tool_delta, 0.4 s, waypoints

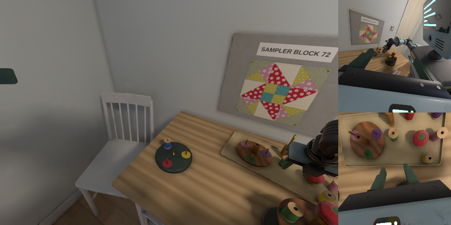R 421 425 296, 16 94 30, 88 1 -48, 48. L -217 61 133, 98 7 16, 17 -12 -98, 110. Base. Camera 1338, 0 55 83, 100 0 0

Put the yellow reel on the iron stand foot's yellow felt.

R497616531491500521500 B500500500
